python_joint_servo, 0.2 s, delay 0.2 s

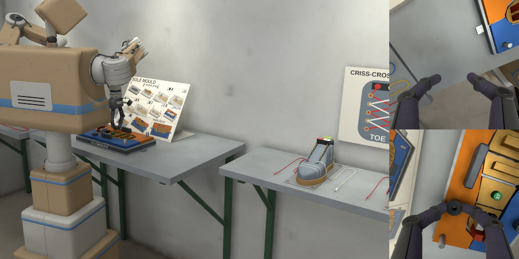R joints 104 -12 -121 74 -61 21 -1, 399 -27 59, 0 0 -100, -100 2 0, 22, tips 0 -19 146, 0 19 146. L joints 129 30 -126 119 -61 21 -134, 350 240 161, 0 0 -100, -63 -78 0, 45, tips 0 31 146, 0 -31 146. Torso joints 529. Base. Camera -1235 -1091 593, 89 36 -28, 37 -93 0
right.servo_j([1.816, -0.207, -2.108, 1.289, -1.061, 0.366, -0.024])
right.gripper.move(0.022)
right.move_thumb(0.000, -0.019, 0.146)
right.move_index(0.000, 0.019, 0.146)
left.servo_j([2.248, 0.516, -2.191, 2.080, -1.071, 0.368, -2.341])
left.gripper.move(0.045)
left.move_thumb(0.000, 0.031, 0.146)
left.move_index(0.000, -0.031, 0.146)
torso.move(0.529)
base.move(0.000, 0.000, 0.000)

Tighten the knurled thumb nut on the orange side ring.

right.servo_j([1.709, -0.167, -1.918, 1.227, -1.257, 0.232, 0.746])
right.gripper.move(0.007)
right.move_thumb(0.000, 0.002, 0.136)
right.move_index(0.000, -0.011, 0.132)
left.servo_j([2.248, 0.517, -2.191, 2.082, -1.071, 0.367, -2.341])
